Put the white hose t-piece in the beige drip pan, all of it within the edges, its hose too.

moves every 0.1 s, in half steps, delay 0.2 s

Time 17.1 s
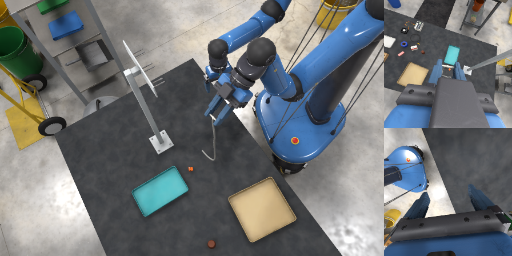C565 R500797432499600495407498463094e557752489 L495711347443567453436500577029e561742393

L572516404505488493500
L574514405504490495500
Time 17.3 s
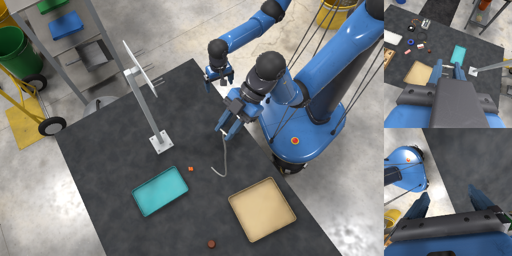C565 R500797432499600495407498463094e557752489 L502713336447570452433500574029e565742387

L574510405504490495500
L574506410504490495500
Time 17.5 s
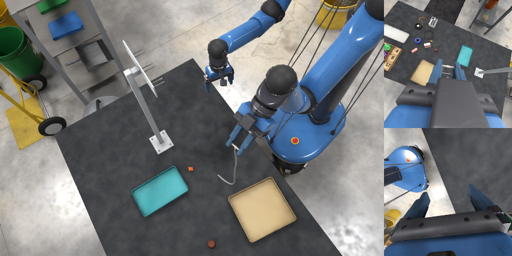C565 R500797432499600495407498463094e557752489 L510715325451572451430500571029e569742381

L571504417503492497500
L564504425503494499500
